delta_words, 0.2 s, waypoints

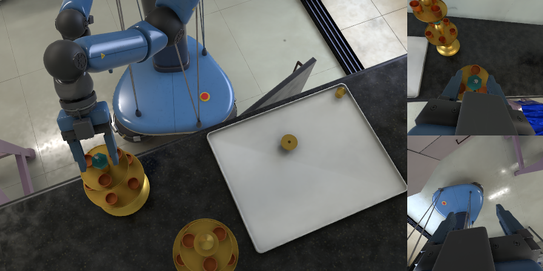R -344 1063 646, 0 100 0, -100 0 -8, 94. L -221 788 253, 15 77 -62, -97 0 -22, 57. Base. Camera 1062, 0 93 37, 100 0 0

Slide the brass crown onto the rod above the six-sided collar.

R up 1 L up 2 away 1 tipaway 0 B500500500
